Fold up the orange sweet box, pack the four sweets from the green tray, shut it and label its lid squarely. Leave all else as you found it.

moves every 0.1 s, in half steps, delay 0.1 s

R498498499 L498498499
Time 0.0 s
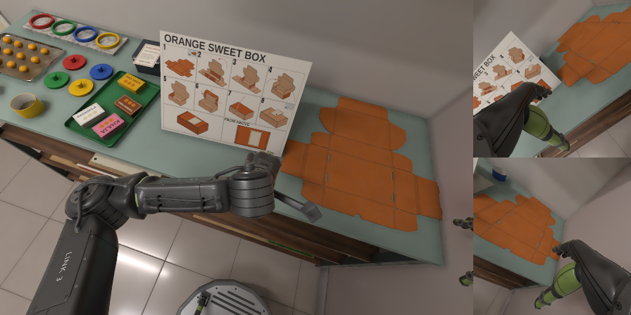C563 R622614261500600499539501592096t515488623i521606624m504606625r487607622l472604602e614625194 L524629300500600500460500408096t515512623i521394624m504394625r487393622l472396602e441607279

R489494520504496499500e508490503 L504484512497510501500
R473486554509492497500e518474508 L516460535494524506500
R465484575512490496500e514468522 L522444549493532508500
R461484580514488496500 L522440554493534508500
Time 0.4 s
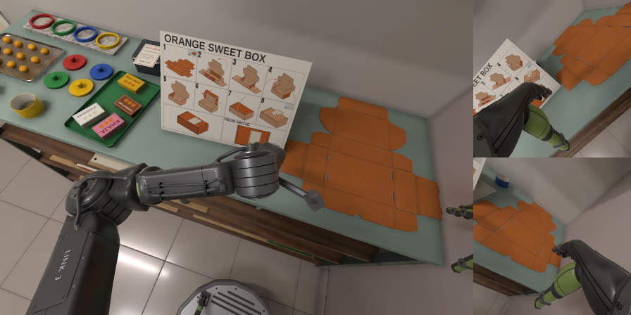C563 R618612269501600503535497594096t515488623i521606624m504606625r487607622l472604602e616623195 L526624305496600497450495414096t515512623i521394624m504394625r487393622l472396602e443603280

R460484582514488496500 L520442553491534508500
R458482581514488496500 L521440551491536508500
R459482579514488496500 L522440549493536508500
R461482578514488496500 L523442550493534508500
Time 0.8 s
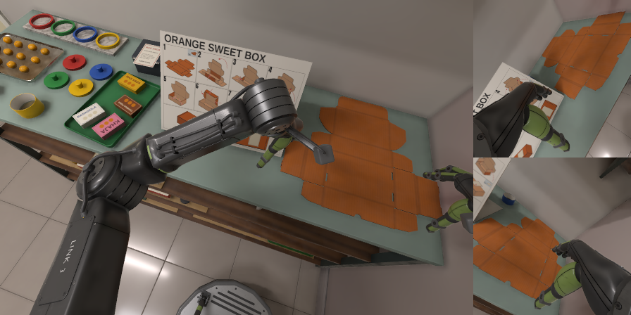C563 R610609287503599513526487596096t515488623i521606624m504606625r487607622l472604602e613619205 L531612317488599492429486431096t515512623i521394624m504394625r487393622l472396602e451593285

R463484578514488496500 L523442552493534508500
R463484578514486496500 L523444552493534508500
R471488556511490497500 L520448547493532508500
R487492521 L515456537496526507500
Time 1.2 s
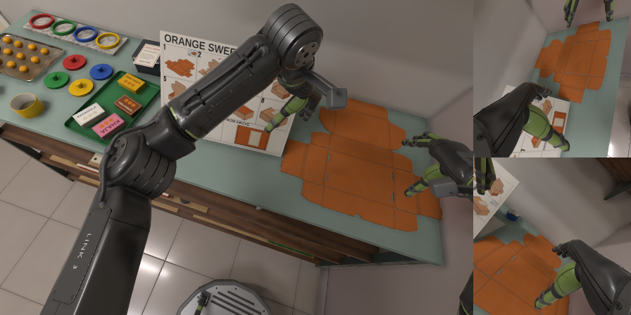C563 R602606305504597522516478596096t515488623i521606624m504606625r487607622l472604602e607615215 L536599329479597490415477452096t515512623i521394624m504394625r487393622l472396602e466580287

R497496501 L515460532496524505500
L510472520499516504500
L502488507499506502500
L496498501
